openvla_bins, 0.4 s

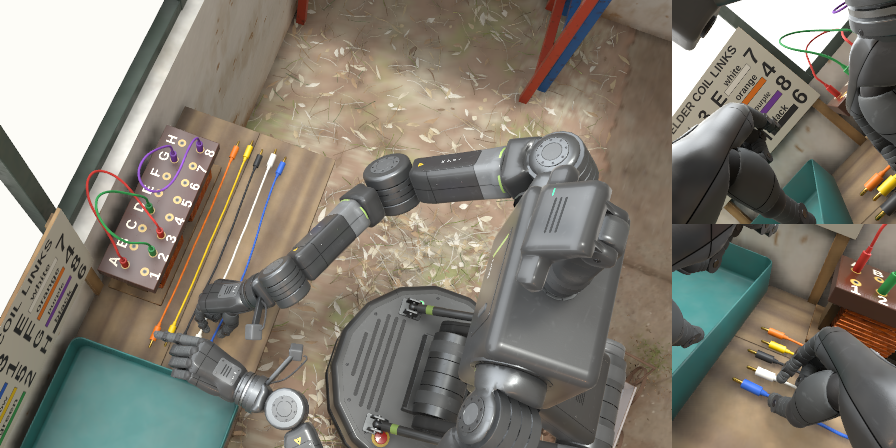R -233 202 1461, -21 64 74, -94 -33 1, 5, tips 15 33 125, 15 61 126, 7 43 74, -10 41 66, -21 39 59. L -276 230 1348, -79 2 62, 46 69 56, 71, tips 15 12 123, 15 -104 124, 7 -44 75, -10 -40 66, -21 -39 60. Base. Camera 1509, 10 -34 -94

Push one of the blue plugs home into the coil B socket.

126 135 131 128 129 131 13 128 128 128 128 128 128 128 128 128 128 128 128 128 128 128 129 121 135 128 129 130 188 128 128 128 128 128 128 128 128 128 128 128 128 128 128 128 128 128 128
